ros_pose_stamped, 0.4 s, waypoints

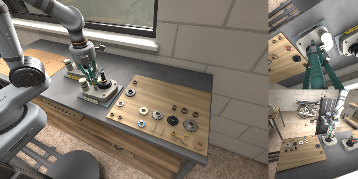R 395 -142 114, -1 0 -100, -27 96 1, 16. Base. Camera 27 -577 557, 63 33 -70, 43 -90 -4
pose: {position: {x: 0.3951, y: -0.1425, z: 0.1136}, orientation: {x: 0.135, y: -0.991, z: -0.003, w: 0.003}}
gripper: {position: 0.0164}
base: {forward: 0.0000, left: 0.0000, turn_left: 0.000}

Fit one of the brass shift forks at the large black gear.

pose: {position: {x: 0.3951, y: -0.1425, z: 0.1114}, orientation: {x: 0.134, y: -0.991, z: -0.003, w: 0.003}}
gripper: {position: 0.0087}
base: {forward: 0.0000, left: -0.0001, turn_left: 0.000}
